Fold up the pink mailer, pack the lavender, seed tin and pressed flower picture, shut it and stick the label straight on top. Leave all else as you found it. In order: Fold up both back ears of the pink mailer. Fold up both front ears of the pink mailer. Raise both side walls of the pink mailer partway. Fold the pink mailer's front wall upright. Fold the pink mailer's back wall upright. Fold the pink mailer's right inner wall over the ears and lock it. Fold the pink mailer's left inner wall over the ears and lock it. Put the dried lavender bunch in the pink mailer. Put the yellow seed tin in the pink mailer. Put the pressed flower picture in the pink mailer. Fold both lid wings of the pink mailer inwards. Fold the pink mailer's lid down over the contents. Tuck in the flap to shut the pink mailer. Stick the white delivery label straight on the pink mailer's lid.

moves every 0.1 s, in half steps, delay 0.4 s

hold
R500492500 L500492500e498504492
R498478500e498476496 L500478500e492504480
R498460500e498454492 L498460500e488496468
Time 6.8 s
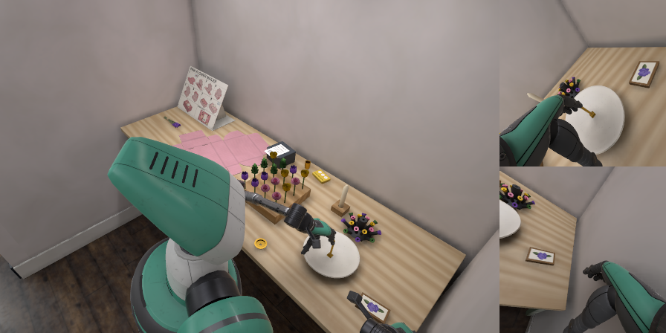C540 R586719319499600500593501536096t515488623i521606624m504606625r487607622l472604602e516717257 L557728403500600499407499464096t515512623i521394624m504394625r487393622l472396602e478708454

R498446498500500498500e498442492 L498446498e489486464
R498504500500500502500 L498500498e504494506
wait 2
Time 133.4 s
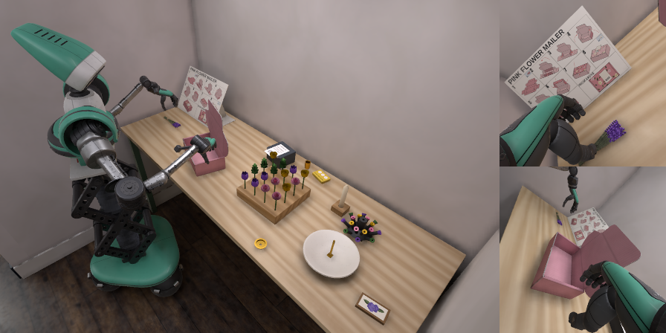C540 R446719526511597523491478597060t515509624i521584626m504585625r488585622l472587610e394682426 L372728664503600501419503442056t515489624i521418625m504418625r488417622l473415609e287719611

hold
hold
hold
hold
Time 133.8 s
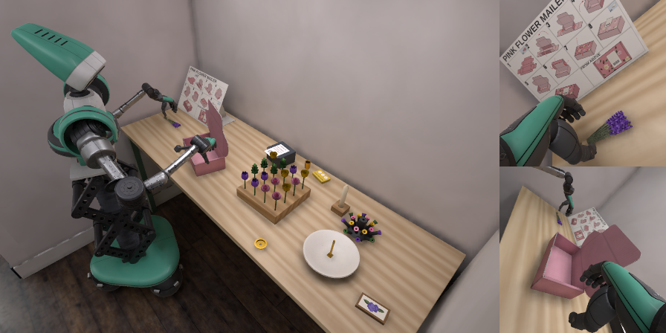C540 R446719526511597523491478597060t515509624i521584626m504585625r488585622l472587610e394682426 L368741669500600500428500430056t515489624i521418625m504418625r488417622l473415609e286721606

L498498500
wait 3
L498518496
L498538494
L496550494e496510474
L496548494
L498540496
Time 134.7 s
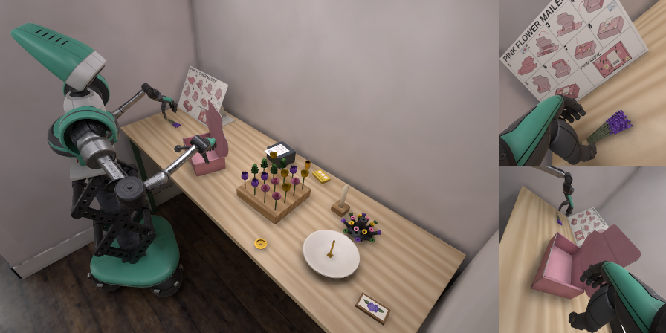C540 R446719526511597523491478597060t515509624i521584626m504585625r488585622l472587610e394682426 L368741669500600500428500430056t515489624i521418625m504418625r488417622l473415609e286721606

L500530498
L500526500
L498524500
L498516500
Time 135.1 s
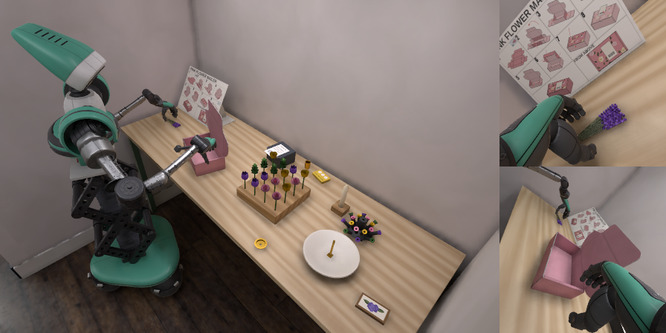C540 R446719526511597523491478597060t515509624i521584626m504585625r488585622l472587610e394682426 L367751668500600500428500430056t515489624i521418625m504418625r488417622l473415609e285722602

hold
hold
Lt500497500i500503500m500503500r500503500l500503500
Lt500495500i500505500m500505500r500505500l500505500
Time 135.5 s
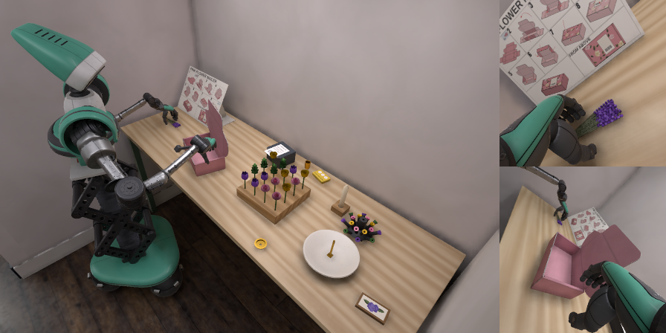C540 R446719526511597523491478597060t515509624i521584626m504585625r488585622l472587610e394682426 L367756668500600500428500430056t515489624i521418625m504418625r488417622l473415609e284723600

Lr500505500
Lt500495500i500505500m500505500r500505500l499505500
Lt500496500i500505500m500505500r500505500l499505500
Lt500496500i500505500m500505500r500505500l500505500
Lt500496500i500505500m500505500r500505500l500505500
